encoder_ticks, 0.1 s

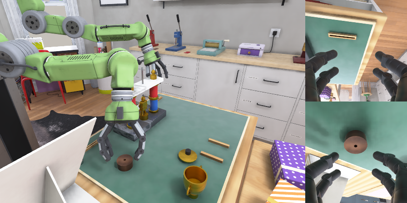R joints 5 0 52 43 10 -111 29, 541 -347 69, 0 -44 -90, 100 2 -1, 61, tips 19 -38 147, 18 39 146, -18 38 146, -18 -39 146. L joints 1 5 66 22 36 -82 -98, 670 151 113, 38 -20 -90, 48 88 0, 68, tips 18 42 146, 18 -42 146, -18 -42 147, -18 42 146. Torso joints 809. Base. Camera 621 -734 424, 1 90 -45, 100 -2 -1
2104,2042,2635,2534,2165,785,2373,61,19,-38,147,18,39,146,-18,38,146,-18,-39,146,2054,2102,2794,2294,2462,1114,936,68,18,42,146,18,-42,146,-18,-42,147,-18,42,146,809,0,0,2048

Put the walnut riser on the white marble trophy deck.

2104,2039,2632,2538,2161,793,2370,61,18,-39,146,18,38,146,-18,38,146,-18,-38,146,2054,2102,2794,2294,2462,1113,936,68,18,42,146,18,-42,146,-18,-42,147,-18,42,147,809,0,0,2048
